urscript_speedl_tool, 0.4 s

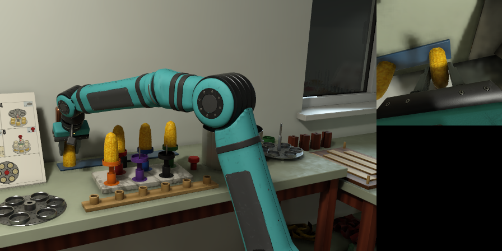R -400 444 1358, -23 86 45, -89 0 -46, 41. Camera 505, 1 24 97, 100 -3 0

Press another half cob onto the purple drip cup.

speedl(in_tool([-0.067, -0.010, -0.144, 0.00, 0.00, 0.00]), a=5)
rq_move(185)
